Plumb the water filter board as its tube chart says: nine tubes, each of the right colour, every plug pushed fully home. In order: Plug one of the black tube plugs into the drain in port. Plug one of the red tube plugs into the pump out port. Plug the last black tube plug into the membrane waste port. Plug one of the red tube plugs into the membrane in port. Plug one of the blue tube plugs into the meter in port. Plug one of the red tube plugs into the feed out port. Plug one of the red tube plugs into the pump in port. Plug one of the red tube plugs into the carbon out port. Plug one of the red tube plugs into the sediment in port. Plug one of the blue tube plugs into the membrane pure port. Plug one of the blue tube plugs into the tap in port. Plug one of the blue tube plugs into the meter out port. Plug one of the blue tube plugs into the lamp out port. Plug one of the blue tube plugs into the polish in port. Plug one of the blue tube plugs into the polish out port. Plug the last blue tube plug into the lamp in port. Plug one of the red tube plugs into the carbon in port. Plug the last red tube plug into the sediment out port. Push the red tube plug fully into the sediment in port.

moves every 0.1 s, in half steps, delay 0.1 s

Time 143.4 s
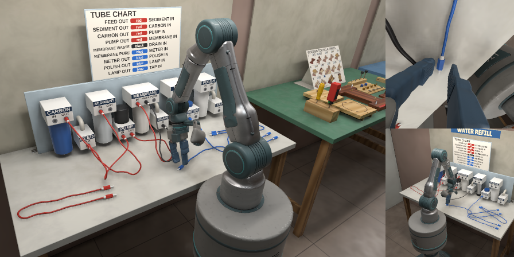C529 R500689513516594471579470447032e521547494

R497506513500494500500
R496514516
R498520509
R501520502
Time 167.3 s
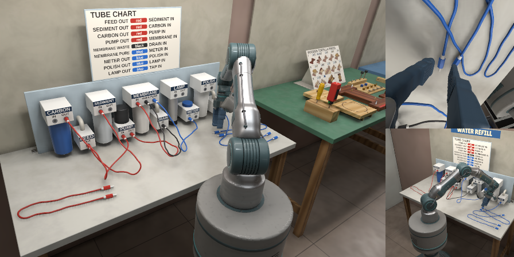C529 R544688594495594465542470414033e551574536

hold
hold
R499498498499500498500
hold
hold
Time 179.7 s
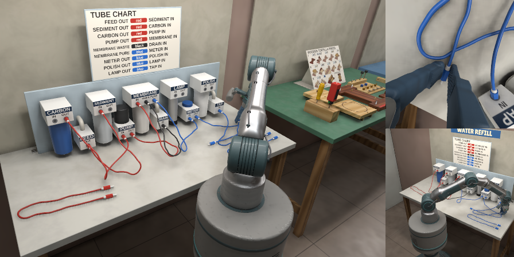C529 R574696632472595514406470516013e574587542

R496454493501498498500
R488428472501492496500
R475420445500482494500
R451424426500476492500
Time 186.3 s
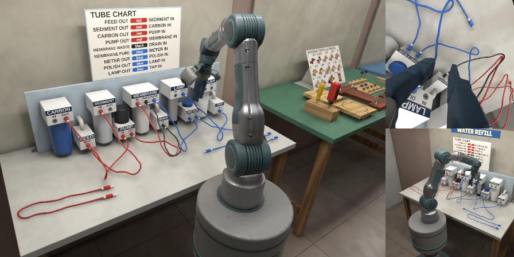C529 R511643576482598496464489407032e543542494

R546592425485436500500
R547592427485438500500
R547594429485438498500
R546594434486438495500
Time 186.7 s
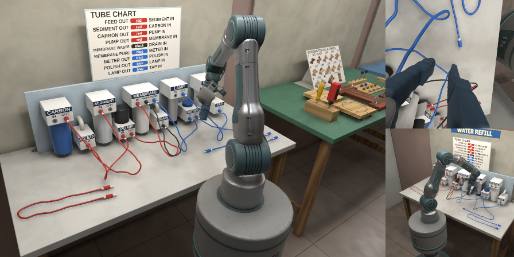C529 R521661561486597479508480402032e545544498

R542594439488440495500
R536592447490446494500
R524576465493464496500
R512556482497484497500
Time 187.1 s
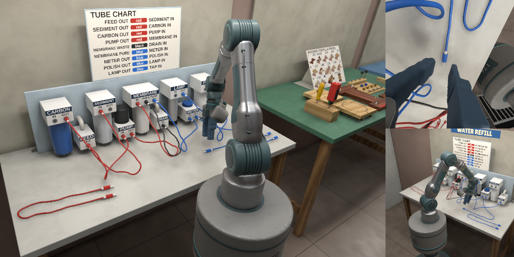C529 R530681550500595468546471416032e542549508

R505528495
R501510496
hold
hold
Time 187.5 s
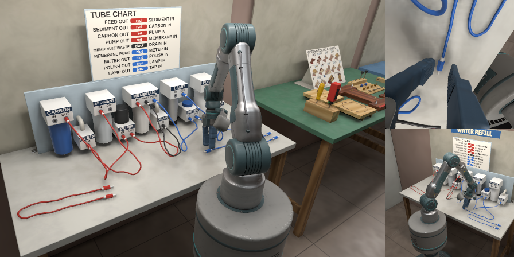C529 R531689547504594467551470420032e541552512

R500496500500498500500
hold
hold
R497504505500504500485
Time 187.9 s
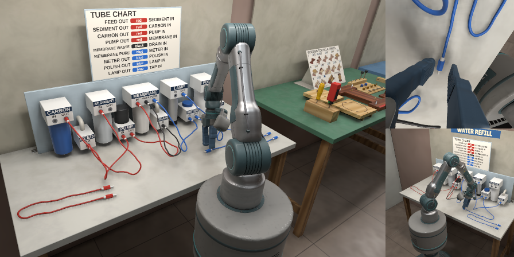C529 R531688548504594467552470420032e541552512

R497512511500506500500
R497518511
R499520504
R500520500
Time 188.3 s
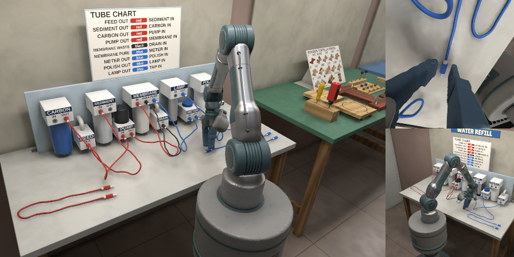C529 R531691549503594466550469419017e541554515

R501518498
R499514498
R499512498
hold
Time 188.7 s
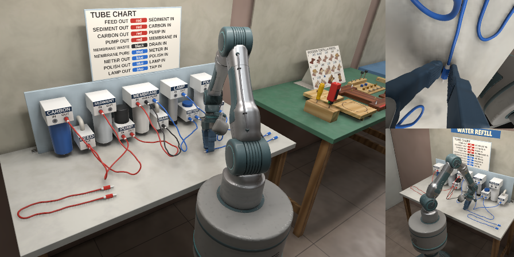C529 R531695550503594466550469419017e540556518

hold
hold
R501504498
R501508498
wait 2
R501508498500500500492
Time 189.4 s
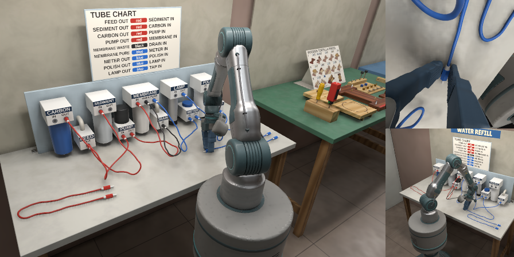C529 R531696550503594467550470419016e540557518

hold
hold
hold
hold
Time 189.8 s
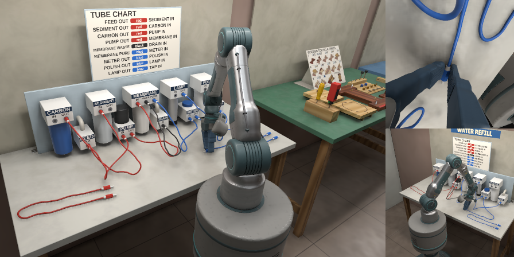C529 R531696550504594467550470419012e540557518

hold
R501482498501502502500
R501452498501508502500
R505408503505530503500
R507380511511552503500
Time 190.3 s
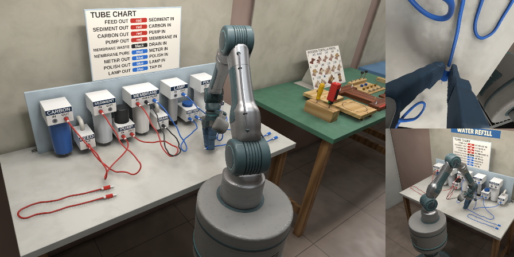C529 R531690550502594467547470417012e541555516

R512374530514564505500
R514384552513568503500
R513404586513570501500
R508420608512572499500
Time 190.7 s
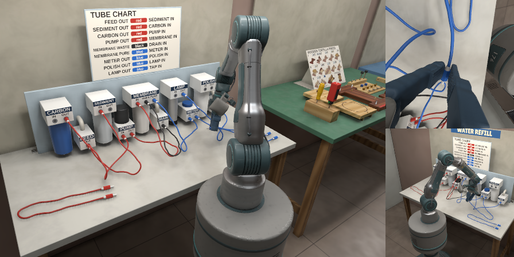C529 R533666558487597479506480402012e548544499

R506432623514574498500
R506438629515574496500
R506442629517574493500
R506446629514572490500
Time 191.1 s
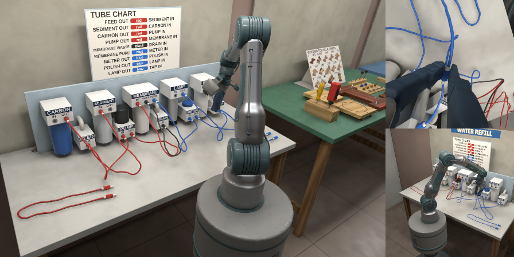C529 R534653583483598496456489411012e550544500

R500456631512568491500
R492470626512562491500
R481492600509542494500
R476508566505518497500
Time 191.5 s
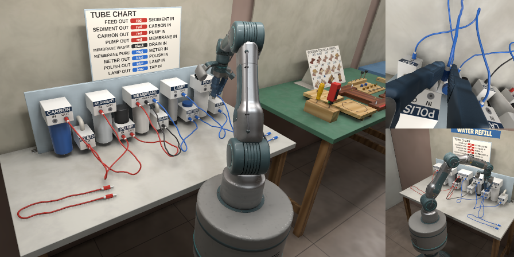C529 R534645608490599509421498439012e548550510

R482512532
R492504508502500499500
hold
hold
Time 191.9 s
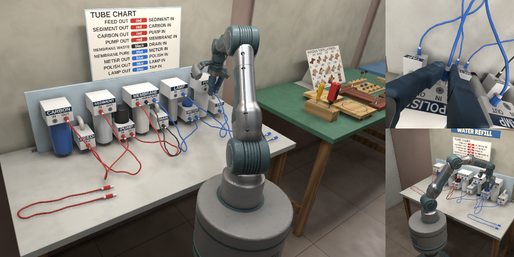C529 R531647614492599511418499442012e546555517

hold
hold
R498498499
R498498499
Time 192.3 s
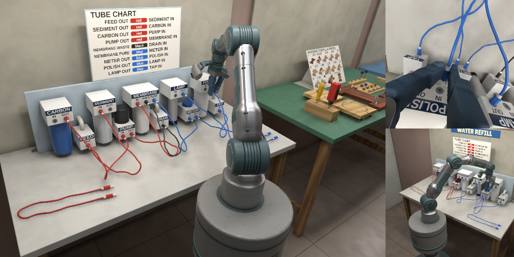C529 R531647614492599511418499442012e546555517

hold
hold
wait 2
R494498508502500501500
R488500518505500503500
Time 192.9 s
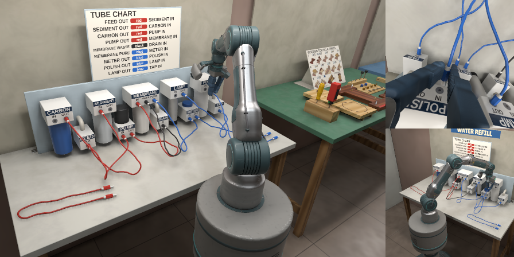C529 R531647615492599511418499442012e546555517

R487500520505500503500
R488498516
R490496511
R490496509
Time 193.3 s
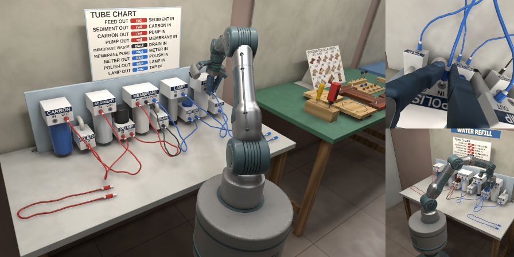C529 R528648619490599513418499442012e546557519

R490496511
R490496511
R491496513
R490496515
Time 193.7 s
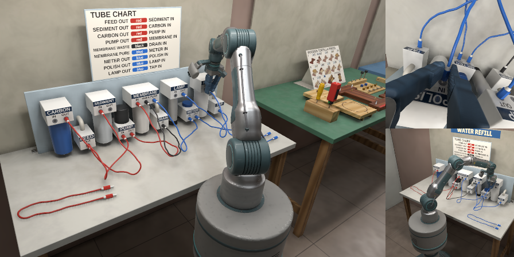C529 R526647621490599513418499442012e545558521

R488496516
R487496520
R486498518
R491498513
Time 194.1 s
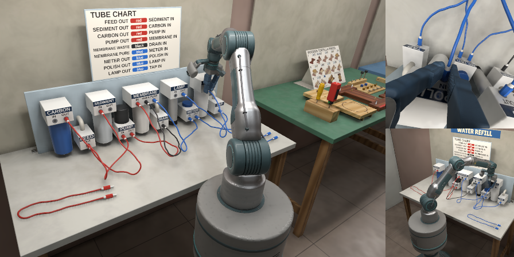C529 R525647622491599512418499442012e544561523

hold
hold
R494496508
R497496503504500501510
R498496501504500501509
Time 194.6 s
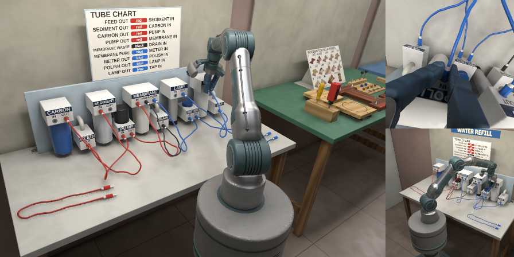C529 R525647622490599512418499442012e544561524

hold
hold
R501492496
R503474489
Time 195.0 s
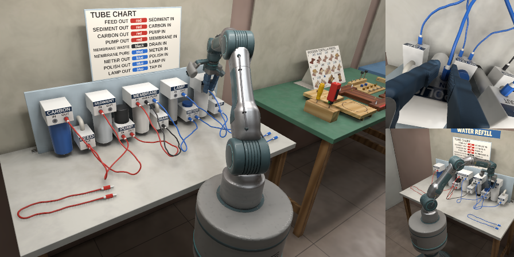C529 R525647623490599514418500442021e544560523

R511458478500504500500
R529458469499514502500
R549478466497524505511
R578508467496538507500
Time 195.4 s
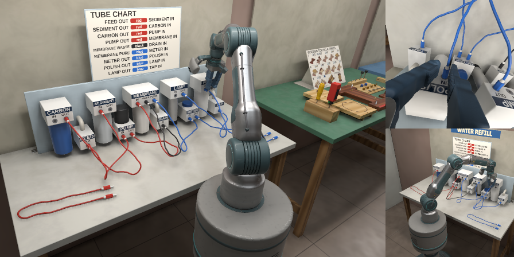C529 R529641619490598514415499447021e545556519

R599534467494548508500
R610552471494556510500
R611554472497556511500
R610556471499556511500
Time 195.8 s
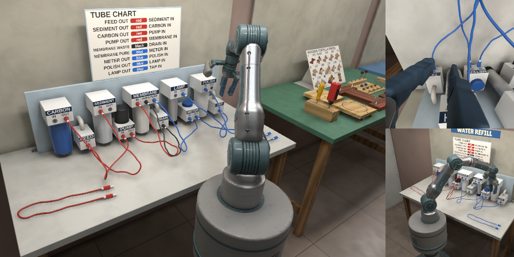C529 R549649614488598514403491479032e553553515

R610556471498556509500
R609556473500558508500
R609556473501556510500
R611556472503556510500
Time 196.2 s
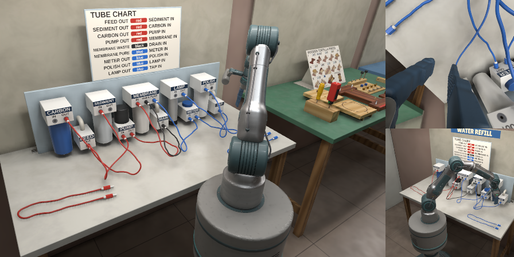C529 R571661609487597518403483519032e563553514

R613556472505556509500
R611556474505556509500
R609558473506556509500
R603564475506554507500
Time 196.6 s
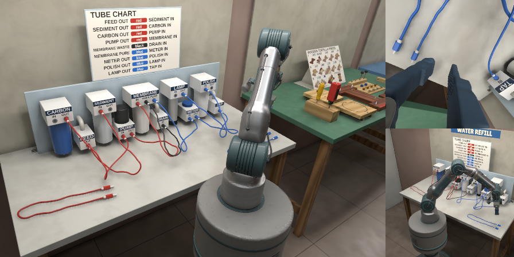C529 R594673604487596526420475554032e574556514

R591566478505550505500
R562562485505534503500
R531552492504516499500
R507530496
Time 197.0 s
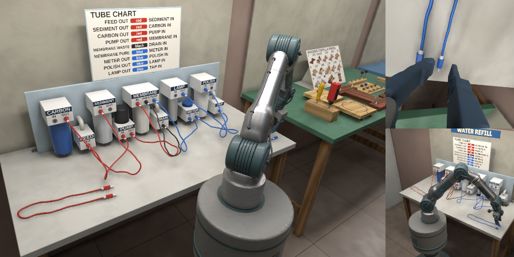C529 R610685601491594532439470573032e584561516

R499510498
hold
hold
R498502494500498500485
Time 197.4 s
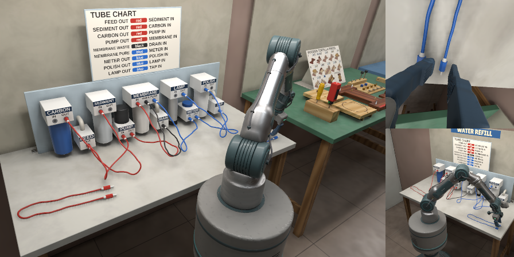C529 R611689601493594533440470574032e585562518

R498508492
R498516492500498500500
R499520496
R499520498
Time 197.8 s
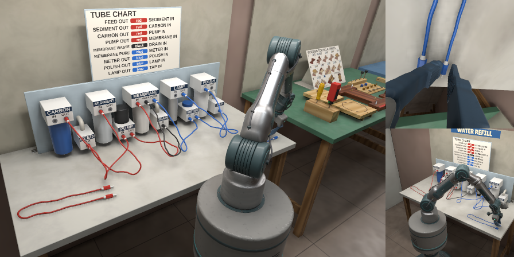C529 R611692600492594532439470573017e585563518

R499516498
R499514498
R497512497
R498506499
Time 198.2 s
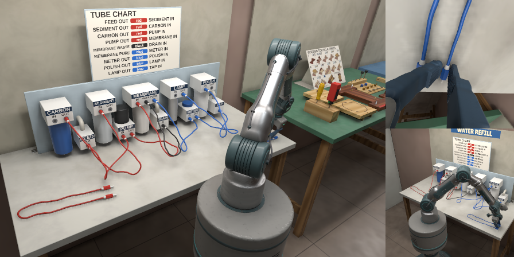C529 R611695600492594532439470573017e586565520

hold
hold
R498504499500500500492
hold
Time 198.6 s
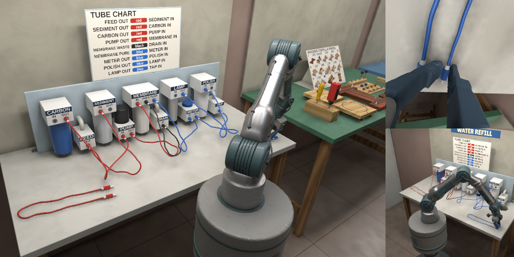C529 R611696600493594532439470574017e586566521

hold
hold
hold
hold
hold
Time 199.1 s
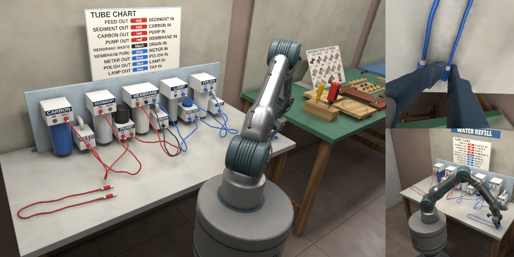C529 R611696600492594532439470574012e587566521

hold
R495480497500498500500
R486454495500494500500
R461422486499478496500
R431410473495462495500
R406414465492450494500
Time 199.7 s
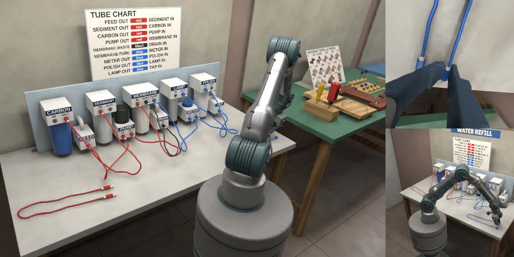C529 R608688599491595531435471570012e583561517

R394426460492446492500
R387434458492444492500
R385434456494444491500
R387436456494444491500
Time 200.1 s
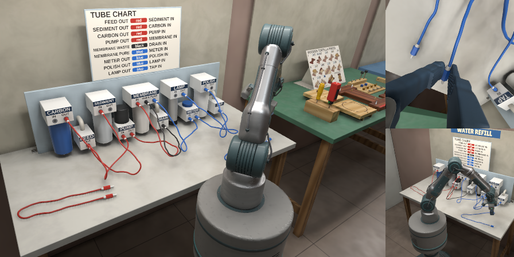C529 R588673592488597523412479543012e571550507

R388436460495444491500
R389434474495446491500
R393432494498446492490
R406436527498448492500
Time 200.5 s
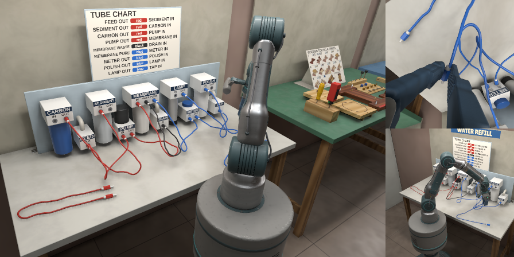C529 R568662585488598517402486511012e560543497

R423442562500448492500
R444450594500448492500
R457458611502446491500
R464472619504448491500
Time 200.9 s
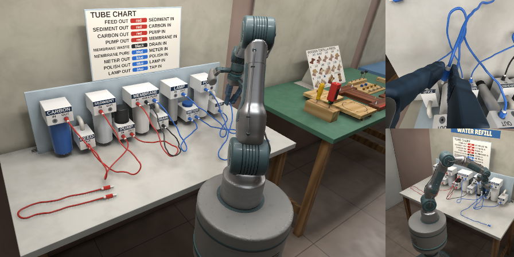C529 R550648595490599511405493471012e554545501

R463484616506454492500
R464502590505470495500
R468512560
R481512528
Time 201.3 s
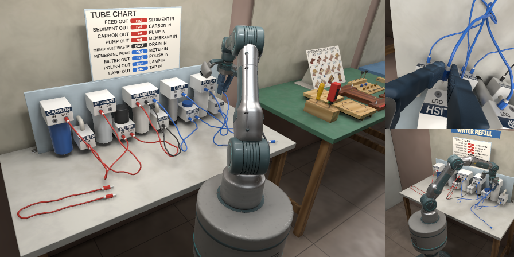C529 R543645615492599510417499444012e551556519

hold
hold
hold
hold
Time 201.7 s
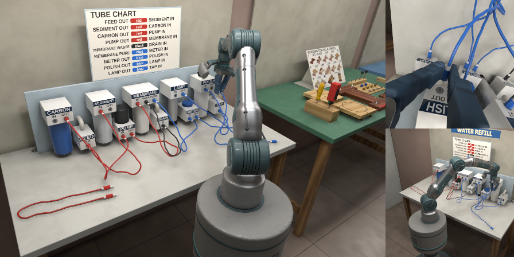C529 R540647621492599511418500442012e550559522

R494498508502498501500
R490496515505496503500
R488496518505496503500
R487498514
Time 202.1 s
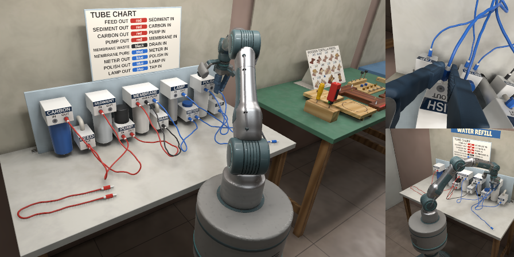C529 R539647623491599512419500441012e550560523

R489498511
R490498509
R492496508
R490496511
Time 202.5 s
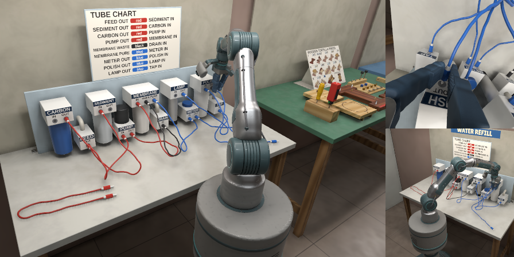C529 R537647626490599513419500441012e549562525

R489496513
R488494518
R486494518
R486494518
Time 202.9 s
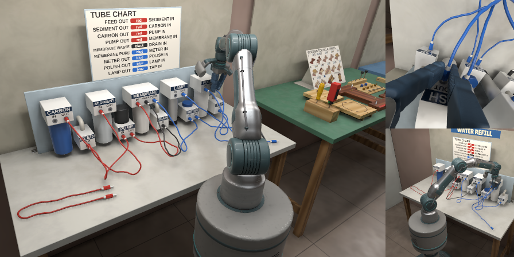C529 R535647628491599512420499440012e548564527

R486494518
hold
hold
R495496505
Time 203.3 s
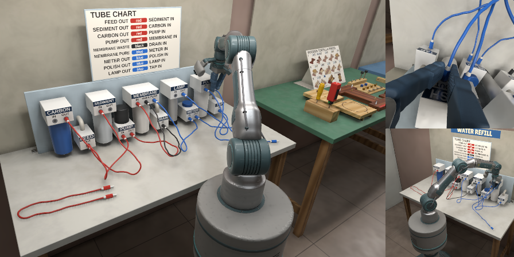C529 R534647629491599511419499441012e547566529

R497496503504500501510
R496496501504500501509
R496496501
hold
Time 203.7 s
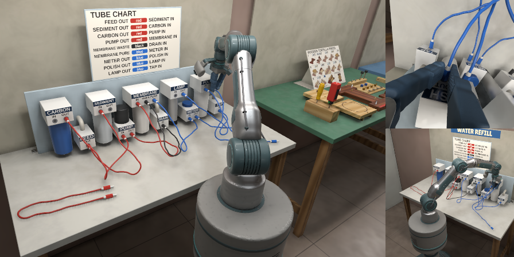C529 R534647629490599512420500441014e548565528

R501494498
R504476491500502500500
R509456479500506500500
R524446456499520502500
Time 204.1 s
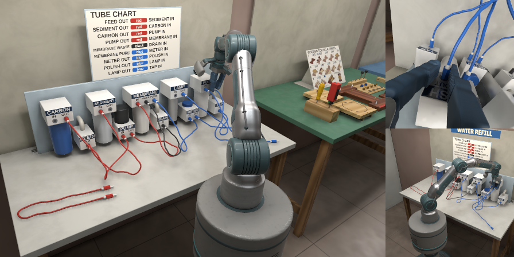C529 R534647629490599513419500441021e548564527

R538452434497538505511
R556472417496554507500
R567492410494564508500
R578518413494568508500
